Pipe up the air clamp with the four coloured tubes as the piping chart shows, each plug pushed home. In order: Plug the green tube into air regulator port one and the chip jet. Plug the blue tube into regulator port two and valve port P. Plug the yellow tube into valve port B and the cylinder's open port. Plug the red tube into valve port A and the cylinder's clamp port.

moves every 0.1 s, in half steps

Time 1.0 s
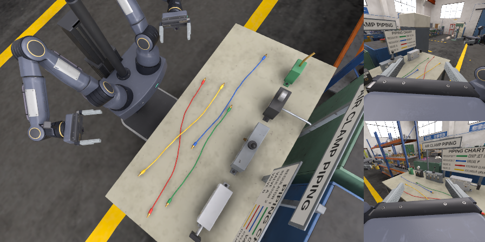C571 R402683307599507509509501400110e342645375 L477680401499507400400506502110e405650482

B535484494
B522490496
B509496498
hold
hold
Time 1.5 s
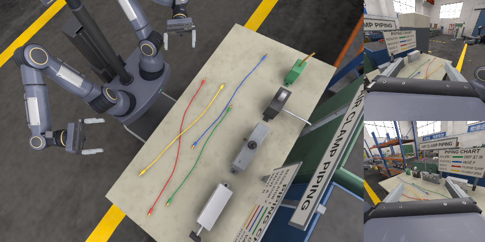C571 R405683300599507508508500400110e347645366 L481680394498507400400506502110e411650472

hold
hold
hold
hold
R502500498 L502500500
R510506490502504506500 L510508490506498504500
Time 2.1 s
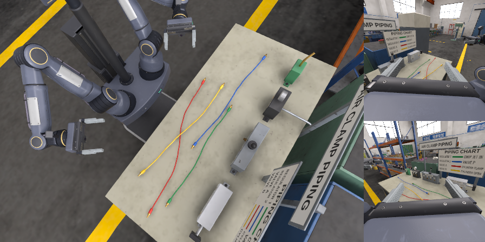C571 R406683299599507508508501400110e347645365 L481680393498507400400506502110e411650472

R522514480504506512500 L520518478514494506500
R534524466504510520500 L532530466522490510500
R542532456506514526500 L540540458528488512500
R546536450508516530500 L546546452532486514500
R548538446508516532500 L550552448534486514500
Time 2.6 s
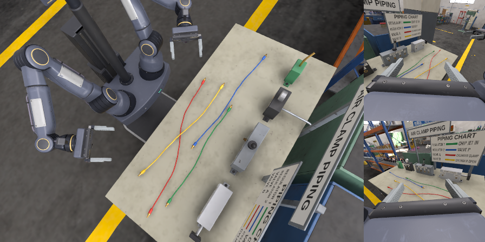C571 R415690290597526499497506400110e349644362 L489689384505528404400497494110e419647469

R546540444506516532500 L552556446534486514500
R548542442506516534500 L556560442536488514500
R548544440508516534500 L558564440534490516500
R552546438508514534500 L560570438530490516500
R554552436508512532500 L560574440526492518500
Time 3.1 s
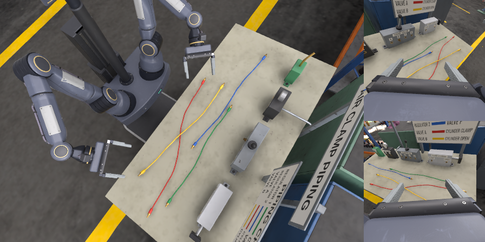C571 R428701274584554490482510402110e354642349 L504705368508556418402487482110e444643464

R554556434508510532500 L560576440520494518500
R554560434508510530500 L558574436514490516500
R554564436506512526500 L554572430508486514500
R552564438502514518500 L548568426500480510500
R554564438498516514493 L546568422494474506493
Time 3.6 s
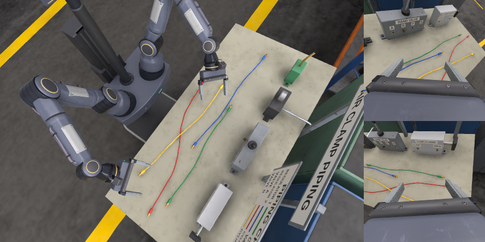C571 R442717257567573486469510405110e365645327 L519725350507566425408476470110e477650453

R558562440494520508500 L540562426490468500500
R560562444492522502486 L532554438488464496486
R556560446486524496500 L526544458490462494500
R552558450482526492488 L524536474492462492488
R544552458480528490500 L524528484492462490500
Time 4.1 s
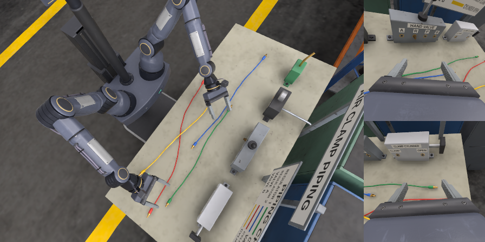C571 R458734241561572467451502413090e377652311 L528738335533558426421474445089e488656437

R532542466478528488493 L526522492494462490493
R520532474478528486500 L526514500496460490500
R510526476480530486493 L526510502496460492493
R506514482480530486500 L526508506498460494500
R508504486482528484493 L526504512500462494493
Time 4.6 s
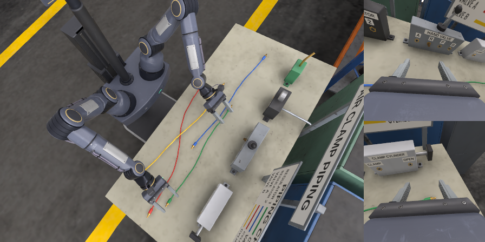C571 R464743233557556440430494429076e383658303 L535743334561552440443477421075e487657424

R506500488486530484500 L522500514500460496500
R502496490488532484493 L518498514500460498493
R500494494490532486500 L512500516502460500500
R496494494492534486493 L506500518502460502493
R494494496496534488500e544508502 L502498516502460506500
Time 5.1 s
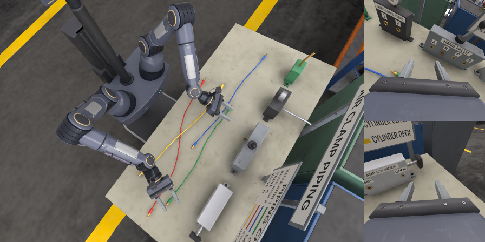C571 R465742230543542420412499453055e390662300 L539743337579552467475478406054e484658413

R492496500498536492500 L498500514502462508500
R494498506502536494500 L494500514504462508500
R492500510504536496500 L494500516504462508500
R492500514506536496500 L496500516504462508500
R494498516508536496500 L496500514506462506500
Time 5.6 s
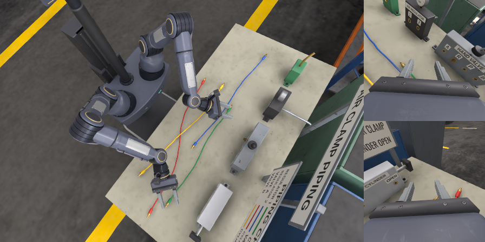C571 R463742231517542411401505484055e400663302 L539743341581558497510481402054e482661404

R496498516508536498500 L496500512506462506500
R496498516508536498500 L498498512506462506500
R498498516508536500500 L498498512506460506500
R498498516508536500500 L498498512506460506500
R500500518510534500500 L498500512508462506500
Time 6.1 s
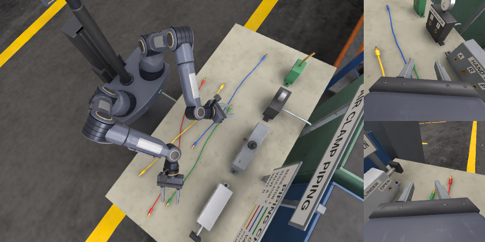C571 R463742235488549413402507517055e409666303 L538743344573562529545488412054e482668394

R500498518510536500500 L496498512508462506500
R500498518510536500500 L494498510508462506500
R500500518510534500500 L496498510506462504500
R500500518510532500500 L494500510506466504500
R500502516512530500500 L494498510506470504500
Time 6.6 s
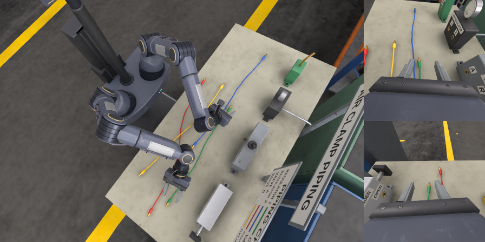C571 R463743239463556426412503547055e418672303 L537743346555563555573496431054e483678384

R500502514510524500500 L494498508504474504500
R498502510508518500500 L496500506504480504500
L496500506502488502500
R498498504
L500498504
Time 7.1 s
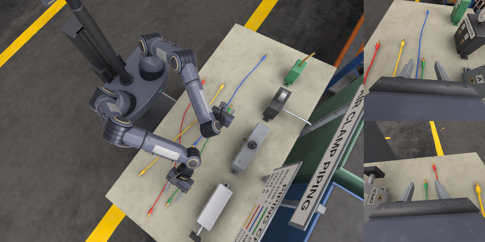C571 R463744241453561436419500559055e422676302 L536744347544563564582500443054e484684380

hold
hold
hold
L498498504
R498496504
hold
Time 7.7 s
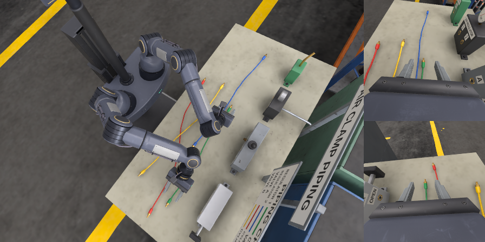C571 R463743242454561436419500559055e422676302 L536743347544562564582500443054e484684380

hold
hold
R498502500500500500494 L502508506500500500467
R496506498500500500488 L504520508
R494510494 L510540512
R492514492500500500481 L512554514
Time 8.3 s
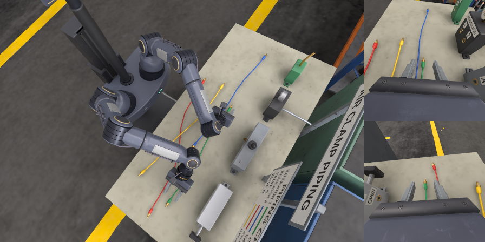C571 R462745241454561436419500559043e422676302 L537748348544562564582500443039e485686380

R490522490 L510562512500500498500
R488530488500498500494 L506560510
R488536486 L504546506
R486538486500498500496 L502534504
R490538490 L500524502
